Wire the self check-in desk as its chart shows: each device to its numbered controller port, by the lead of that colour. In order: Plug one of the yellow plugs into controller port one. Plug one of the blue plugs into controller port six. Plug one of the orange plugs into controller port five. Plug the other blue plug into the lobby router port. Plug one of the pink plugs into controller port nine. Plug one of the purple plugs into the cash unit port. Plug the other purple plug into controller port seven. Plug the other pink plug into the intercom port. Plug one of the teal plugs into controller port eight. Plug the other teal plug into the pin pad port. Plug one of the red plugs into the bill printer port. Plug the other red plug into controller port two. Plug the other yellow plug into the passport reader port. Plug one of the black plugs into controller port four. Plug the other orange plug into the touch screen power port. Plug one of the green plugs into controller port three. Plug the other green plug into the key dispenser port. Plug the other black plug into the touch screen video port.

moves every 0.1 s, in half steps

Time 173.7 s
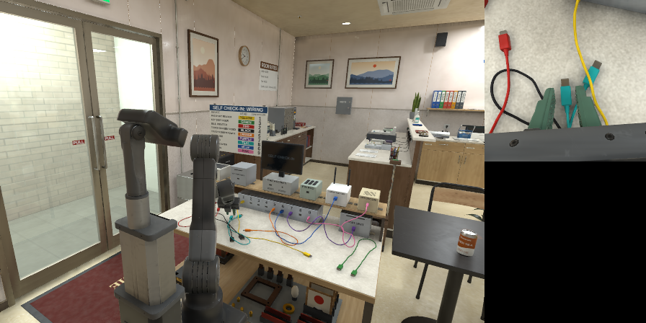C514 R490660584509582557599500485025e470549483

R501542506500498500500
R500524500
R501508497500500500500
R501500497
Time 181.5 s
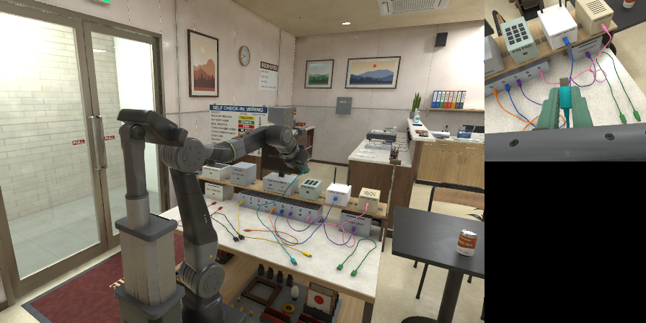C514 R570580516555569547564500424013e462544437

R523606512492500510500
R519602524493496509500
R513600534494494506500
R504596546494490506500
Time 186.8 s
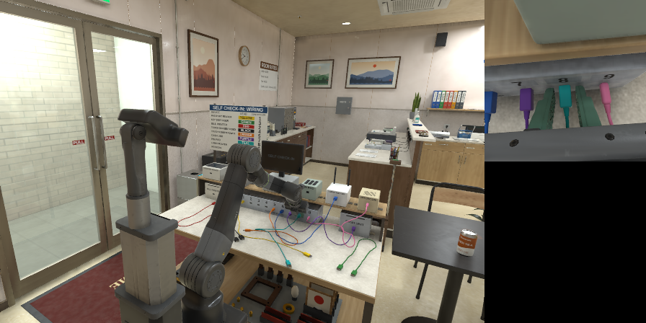C514 R581656577532577555587500450025e505559493

R491486489
R483466471
R474448452500502500500
R470442441500508500500
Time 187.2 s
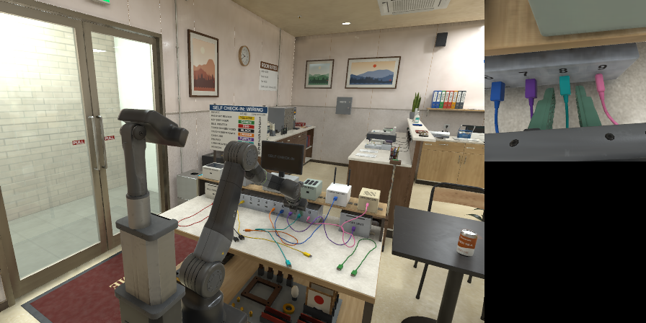C514 R578650572532577555587500450025e501555487

R471450438500516500500
R477470441500528500500
R486490448500536500500
R490500455500538500500
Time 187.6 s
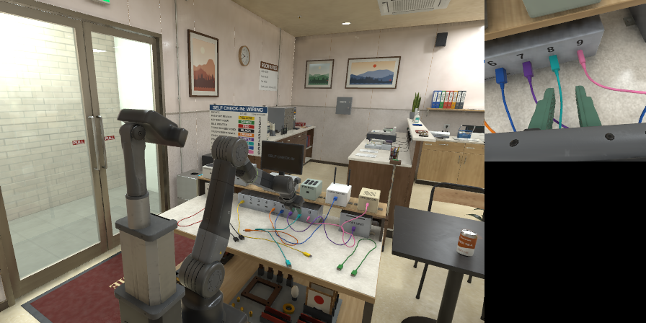C514 R573643559541577548576500435025e492549477

R492504458500538500500
R493506460500536500500
R492504458500536500500
R491504457499538498500
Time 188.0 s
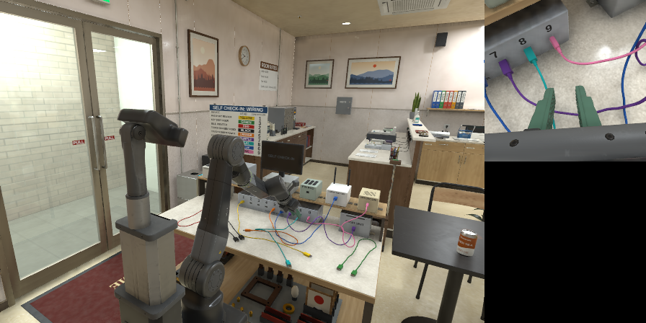C514 R571644550553577535555500417025e489548474

R491504457501538497500
R491504457502538499500
R491504457500538500500
R491506457500538500500
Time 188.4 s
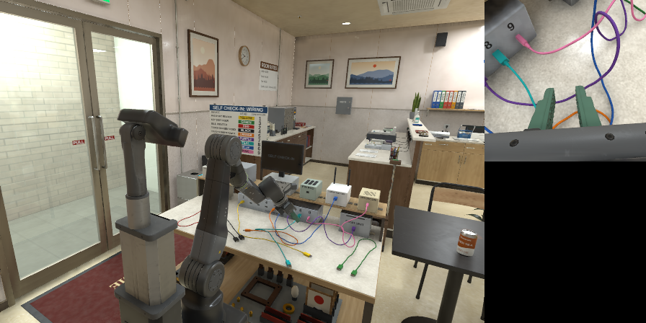C514 R570645541561577519530500404025e487547473

R491506457500538500500
R489504458500538500500
R489504458500538500500
R488506456500536500500
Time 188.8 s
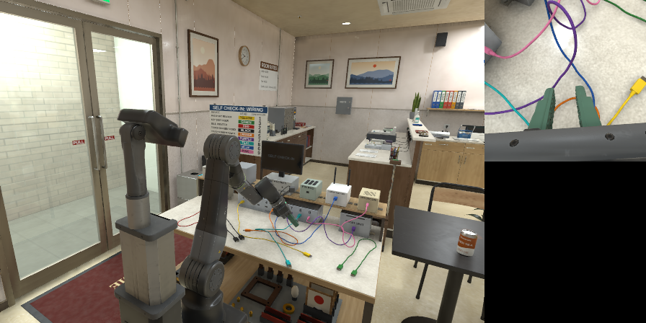C514 R567647532564577501501500400025e486547473

R486506457500536500500
R486504457500538500500
R486506457500538500500
R486506457499536498500
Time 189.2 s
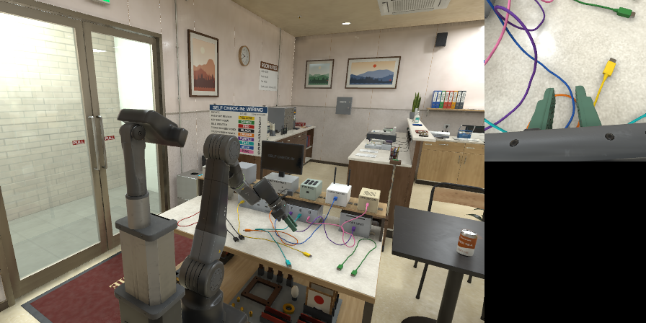C514 R565648523562577484474501403025e486548474

R486506457497536499500
R486504457498538501500
R485504458500538500500
R485506458500538500500
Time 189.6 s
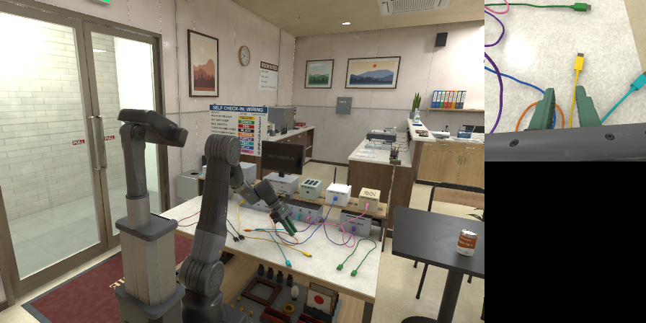C514 R562649514555577467448500414025e487548476

R485506458500538500500
R485504458500536500500
R484504456500536500500
R483506459500538500500
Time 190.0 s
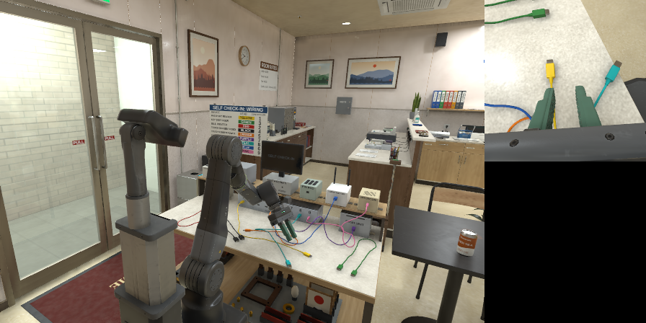C514 R559651505544577453427500432025e488549477

R484506461500538500500
R483504459498536501500
R483504459498536501500
R481506460500538500500
